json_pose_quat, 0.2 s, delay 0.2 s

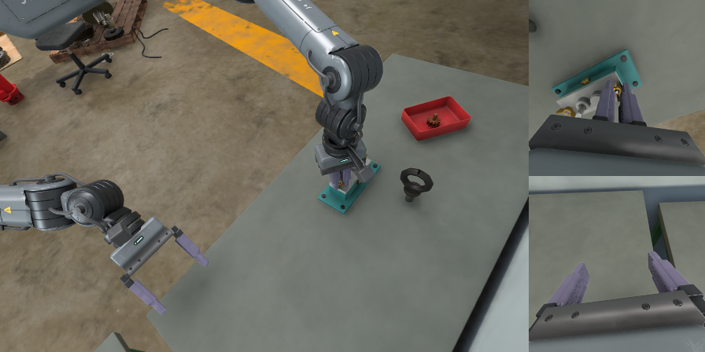R 523 -244 953, 78 0 -62, 10 -99 12, 94. L 602 145 873, 0 0 -100, -61 -80 0, 13. Base. Camera 818 -193 1456, -51 34 -79, 73 65 -20
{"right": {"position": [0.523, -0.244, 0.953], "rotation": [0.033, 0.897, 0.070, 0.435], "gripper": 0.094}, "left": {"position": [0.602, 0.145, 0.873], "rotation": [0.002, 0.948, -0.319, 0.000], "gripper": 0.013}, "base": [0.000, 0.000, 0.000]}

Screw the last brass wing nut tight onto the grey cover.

{"right": {"position": [0.524, -0.244, 0.954]}, "left": {"position": [0.601, 0.144, 0.874], "rotation": [0.002, 0.940, -0.342, 0.000], "gripper": 0.028}}
